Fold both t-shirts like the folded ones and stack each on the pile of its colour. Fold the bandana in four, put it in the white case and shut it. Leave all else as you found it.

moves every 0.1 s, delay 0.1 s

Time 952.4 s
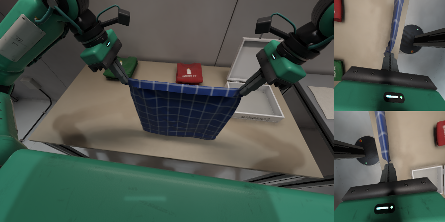C555 R556574315470595505515500599002e650528261 L468574328530595495485500401002e370566317 E508555

hold
hold
hold
hold
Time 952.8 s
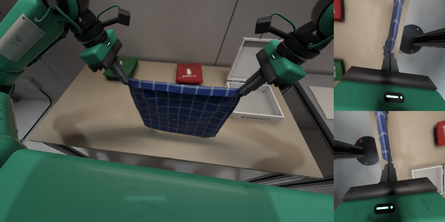C555 R556574315470595505515500599002e650528261 L468574328530595495485500401002e370566317 E508555

L499499498
hold
hold
hold
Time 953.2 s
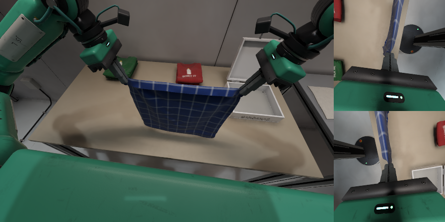C555 R556574315470595505515500599002e650528261 L467574328530595495485500401002e370566317 E508555

hold
hold
hold
hold
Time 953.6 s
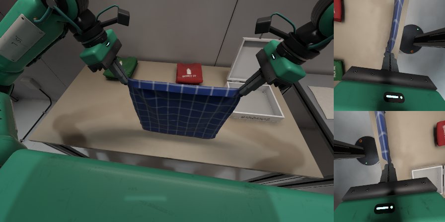C555 R556574315470595505515500599002e650528261 L467574328530595495485500401002e370566317 E508555

hold
hold
hold
hold
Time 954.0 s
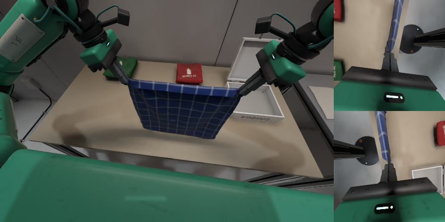C555 R556574315470595505515500599002e650528261 L467574328530595495485500401002e370566317 E508555

hold
hold
hold
hold
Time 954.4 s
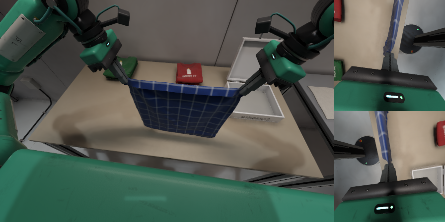C555 R556574315470595505515500599002e650528261 L467574328530595495485500401002e370566317 E508555

hold
hold
hold
hold
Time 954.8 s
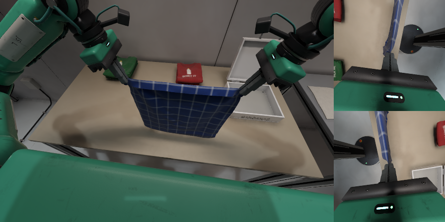C555 R556574315470595505515500599002e650528261 L467574328530595495485500401002e370566317 E508555

hold
hold
hold
hold
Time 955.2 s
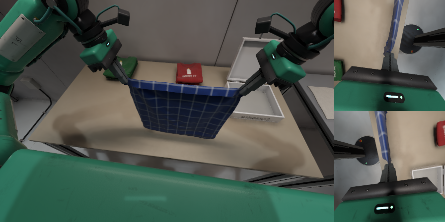C555 R556574315470595505515500599002e650528261 L467574328530595495485500401002e370566317 E508555

hold
hold
hold
hold
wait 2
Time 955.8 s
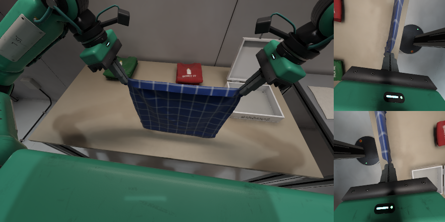C555 R556574315470595505515500599002e650528261 L467574328530595495485500401002e370566317 E508555

hold
hold
hold
hold
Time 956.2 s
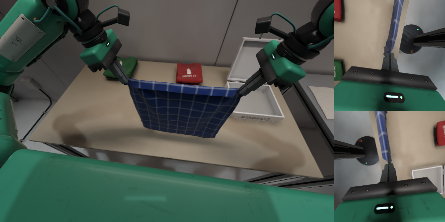C555 R556574315470595505515500599002e650528261 L467574328530595495485500401002e370566317 E508555

hold
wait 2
R500505503499500500500 L500506503
R501512509 L501512509499500501500
R503517518498500499500 L502517518498500502500
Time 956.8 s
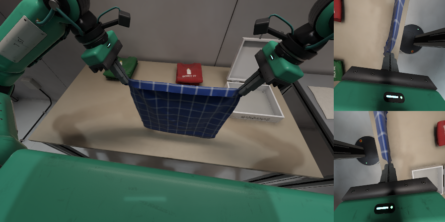C555 R556576316470595504515501599002e650528262 L467576329530595495485500401002e370566317 E508555

R504519525497500498500 L504519525497500502500
R504519528495500498500 L504518529496500502500
R504517529495500499500e488502523 L503518529496500502500
R504518528496500499500 L503519528497500503500
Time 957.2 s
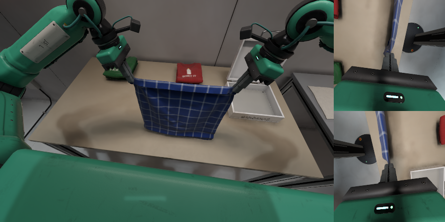C555 R558584327471596498515507599002e647531269 L469584340527596490485493401002e373570319 E508555

R503521526497500499500 L504521525497500503500
R503524524497500498500 L504523524497500502500
R504525524496500498500 L503525524497500502500
R503524524496499499500 L503525524497500502500
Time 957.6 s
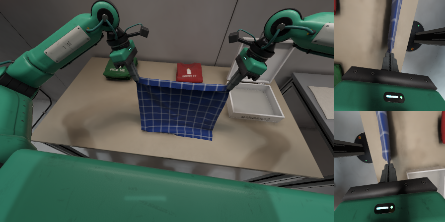C555 R560594338473596492515512598002e643533278 L471593351523596484485488402002e379574323 E508555

R503524524497499499500 L503524524497500503500
R503525523498500499500e485507521 L503524523498500502500
R503525523497500499500e485510521 L503525523498500502500
R503524523497500499500e484511521 L503525523498500502500
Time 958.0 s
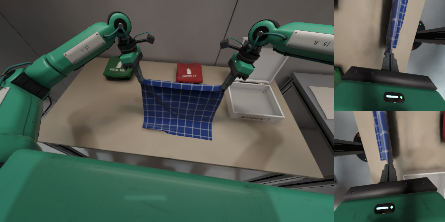C555 R561604349474596487514517597002e638537286 L472604362520596480485483403002e384578325 E508555

R504525524498500498500e483512521 L503525524498500502500
R504524525498500498500 L503524524498500502500
R503523525498500499500 L503523525498500502500
R503523525498500499500 L503523525
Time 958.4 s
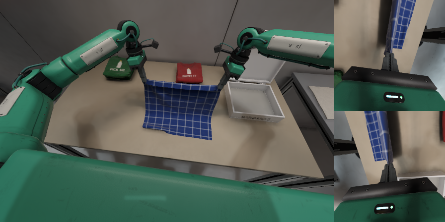C555 R563615359476596482514522597002e631541295 L474615372517596476486478403002e391581329 E508555

R504524525 L504523525499500501500
R504523525499499498500 L504523526499501502500
R504522526 L503522527
R503521527499500498500 L503520527501500502500
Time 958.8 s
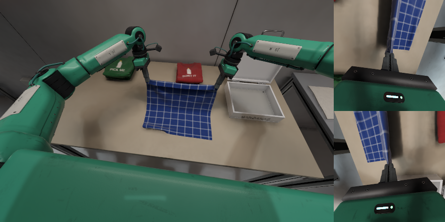C555 R564625371478595479514524596002e624548302 L476625384515595473485476404002e400583332 E508555

R504520528 L503520527501500502500
R504519529500500498500 L504519529501500502500
R504518529501500498500 L504518529501500502500
R503516526501499498500 L504515527
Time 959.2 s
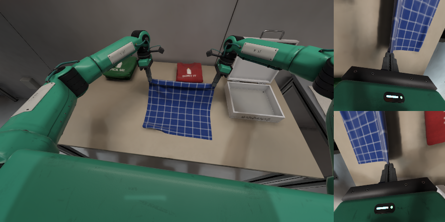C555 R566634383480596478515525596002e613555310 L477634396512596473486475404002e411583336 E508555

R503513523 L504512523501501501500
R503509517500500498500 L503508517
R502505511 L502505511501500501500
R501502504 L500502505
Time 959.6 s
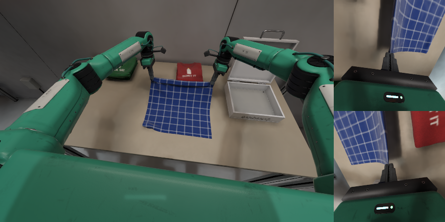C555 R568640392482596478515525596002e601562316 L479640405511596474485476404002e424582339 E508555

R500500500
hold
L500498498
hold
hold
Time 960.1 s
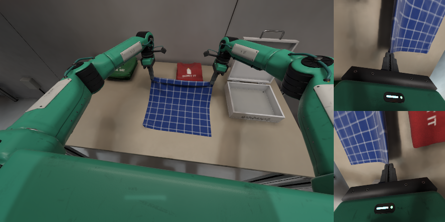C555 R568640394483596478515524596002e599563317 L479640407510596474486476404002e426581339 E508555

hold
R499498498 L500498498
hold
R500498498
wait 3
R499497492501500500500 L499497492501500500500
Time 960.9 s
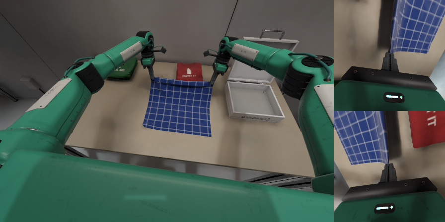C555 R568640393482596478515524596002e599563317 L479640407510596474486476404002e426581339 E508555

R498495486502499499500 L499494486
R498492478503499499500 L497492478503500501500
R497491473503500499500e526483487 L497491473504500501500
R497492470504500499500 L496493470504500500500
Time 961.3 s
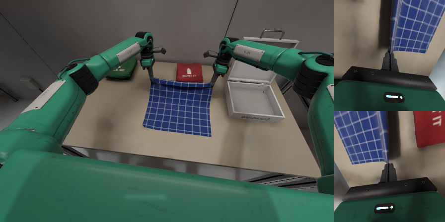C555 R567639388484597481514522597002e606559314 L479638402510597477486478403002e419583338 E508555

R496495470504500499500 L496496470504500500500
R496498470504500499500 L496498471504500500500
R496499470504500499500 L496499470504500500500
R496498470504500499500 L496499470504501500500
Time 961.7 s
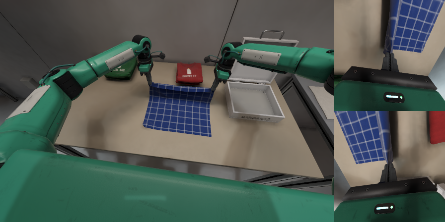C555 R565637376486598487515515598002e618552307 L477637390509598484486485402002e405585333 E508555

R496499470504500498500 L496499470505501500500
R496500470505500498500 L496501470505500500500
R495503470505500499500 L496503470505500500500
R496505471504500499500 L497506471504500500500
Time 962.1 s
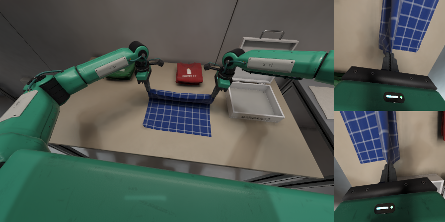C555 R564637364489599494515508599002e626549301 L475637377509599491485492401002e394587328 E508555

R497509472504500499500 L497508472504500501500
R497511472504500498500e506498494 L497511473504500501500
R497512472504500498500e505498495 L497513473504500500500
R496513474504499499500 L496514473504500500500
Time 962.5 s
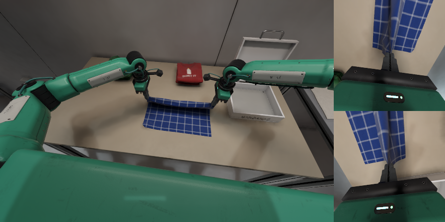C555 R562641352491600500515501599002e631547296 L474640366508600497485499401002e386589323 E508555

R496515475503500499500 L496515474504500500500
R497518476503500499500 L497518476503500501500
R497520477502500499500 L497520478502500501500
R497522479501500499500 L497522480
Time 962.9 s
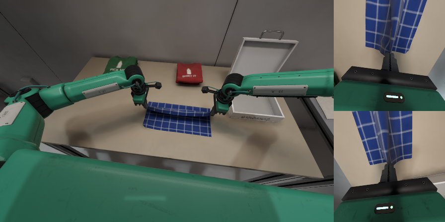C555 R561648342493600505515496599002e633549294 L472648355508600503485504401002e381592318 E508555

R497523481 L498522481501500501500
R498522483500500499500e495511505 L498522483
R499519487 L498519487
R499515491500500499500 L498515491500500501500
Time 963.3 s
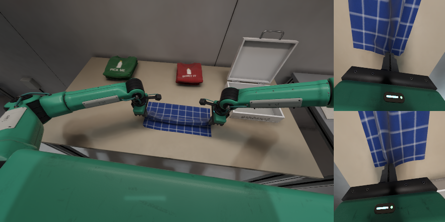C555 R559657334494600506515495599002e633554295 L471657347507600504485505401002e379596314 E508555

R500511493 L498510494
R500505497 L499505497
hold
R500499499
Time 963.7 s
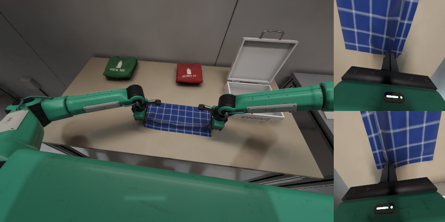C555 R559663332495600506515495599002e632556295 L470662345506600504485505401002e379598313 E508555

L500499499
hold
L501500498
R499500498499500500500 L501501497498500500500
R498501497497500500500 L501501497497500500500
R497502496496500500500 L501501497496500501500
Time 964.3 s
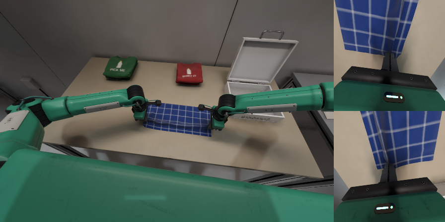C555 R559663331495600505515496599002e632557296 L470663344506600503485504401002e379599313 E508555

R497502497496500501500 L502501496496500501500
R498501497496500501500 L502501496497500500500
R498500497 L501501497498500500500
R499500498499500500500 L501501497498500500500
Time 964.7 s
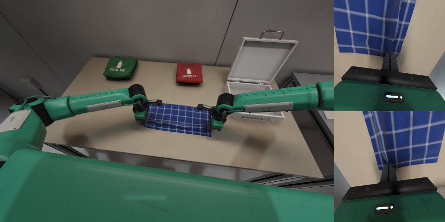C555 R558664330494600499515502599002e631557297 L471664343505600498485498401002e381599314 E508555

R499500499499500500500
hold
hold
hold
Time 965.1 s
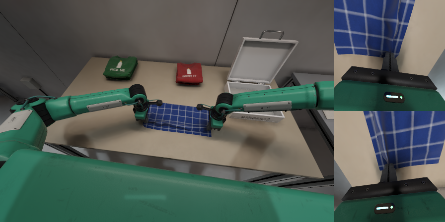C555 R558664330494600497515504599002e631558297 L471664343505600496485496401002e381599314 E508555

hold
R502495498499500500500 L497495500499500500500
R504492498498500500528 L495492500498500500528
R503493496 L496492497
R502495494500500500538 L498495494500500501540
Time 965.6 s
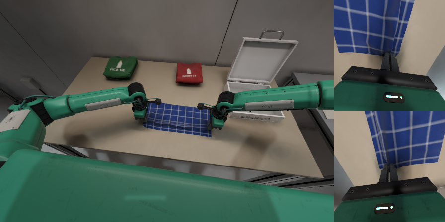C555 R559662330494600496515505599017e631557296 L470662343505600494485495401014e380598314 E508555

R501495494 L498495494
R502492495 L498492496500500500500
R503485496501500500500 L497484498501500499500
R504477498502500500496e505484494 L496477499502500500496
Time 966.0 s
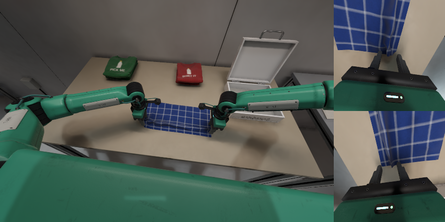C555 R559659328494600496515505599044e633556295 L469659341504600494485495401044e379597314 E508555

R503473499e506483493 L496474500
R503475500e503487495 L498475501500500500500
R502485500 L499484501
hold
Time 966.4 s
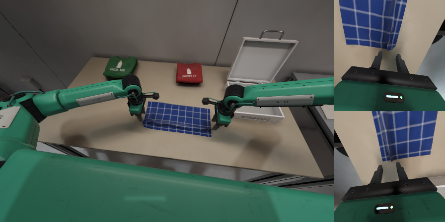C555 R561649328494600498515503599040e636549292 L468649342505600496485497401040e377593314 E508555

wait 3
R500499499
hold
R500499500
L500500499
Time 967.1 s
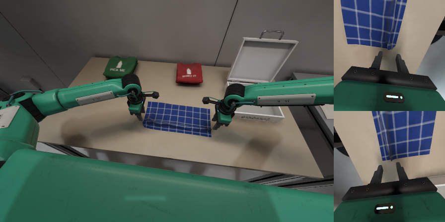C555 R561649328494600497515503599040e636548291 L468649342505600496485496401040e377593314 E508555

hold
hold
hold
R496499498501496500500 L503499504501504500500
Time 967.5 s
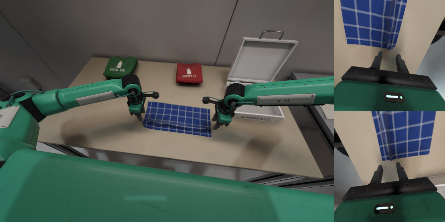C555 R561649328494600498515503599040e636548291 L468649342505600496485496401040e377593314 E508555

R492499498502492500500 L507498510501508500500
R487499497502487500500 L512498517502513499500
R483498497503484499500 L515498521502516499500
R481498496504482499500 L517498521502518499500
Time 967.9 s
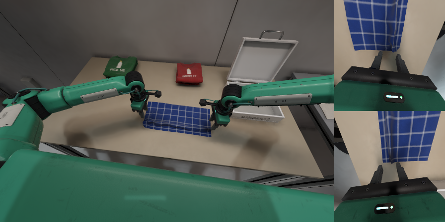C555 R557649328494600499501501600040e634548293 L471649348505600497471498404040e380593317 E508555

R480498496504482500500 L518499520503518500500
R481499497503482500500 L518498519503518500500
R481499497503482499500 L518498518503518500500
R481499497503482499500e483497514 L518499517502518499500
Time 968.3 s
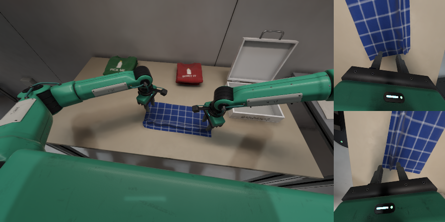C555 R549649327495600503474496597040e629548298 L479649356505600499447501415040e388592323 E508555

R480499498503482499500 L519499515502518499500
R481499498503482499500 L519499513502518500500
R481499498503482499500 L520499511503518500500
R481500499502482499500 L520499510503518500500
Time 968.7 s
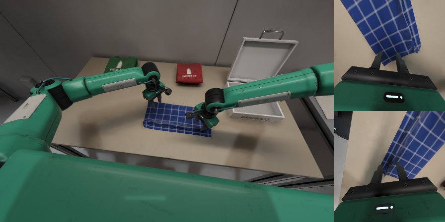C555 R541649326495600506450493586040e622547304 L487649363505600500426504432040e397591328 E508555

R480501499502482498500 L520501508502518500500
R480502499502482498500 L521502508502518501500
R481504500502482498500 L521504508502518501500
R481506500502482497500e475500514 L522505507502518501500
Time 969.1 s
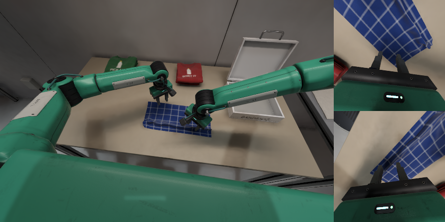C555 R532650327496600507428492569040e614547309 L496650367505600502411505455040e405590332 E508555

R480507500502482497500e474499514 L523507506502518501500
R480507500502481497500 L524507506502518501500
R481509499502482497500 L523508505502518502500
R480510500502482497500 L524510503502518502500
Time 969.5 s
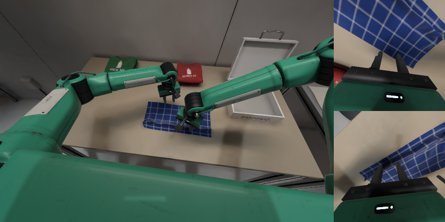C555 R524653327498600509412494547040e604547315 L506653370504600503402504480040e416590335 E508555

R480510500501482497500 L524510502502518502500
R482510501501484497500 L522510501502517502500
R485509500501486497500 L520508500501514502500
R488507500500490498500 L515506499501510502500
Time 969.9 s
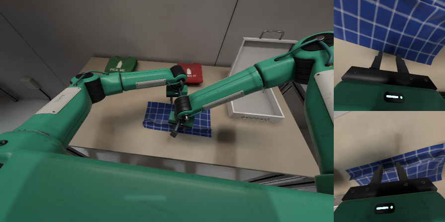C555 R516658328501599510403498524040e593550319 L516658371502600505400501506040e426590337 E508555

R492504500500493499500 L511504499501507501500
R496501500 L505502499501504500500
hold
R499499499500500500500
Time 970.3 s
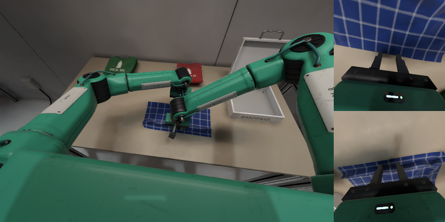C555 R513659328501599510401500515040e588551321 L520660371501600505401500515040e432591337 E508555

hold
R500501499 L500500499
R501507500 L501506500
R502513502 L501513501
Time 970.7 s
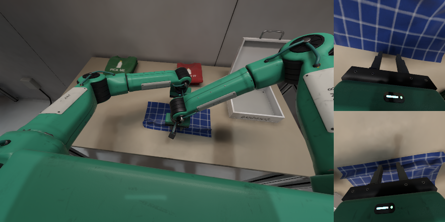C555 R513660328501599510401500515040e588551321 L520660371501600505401500515040e432591337 E508555

R502516502 L501517500
R501516501 L501516500
R500514499 L500513500
R500511498 L500510499
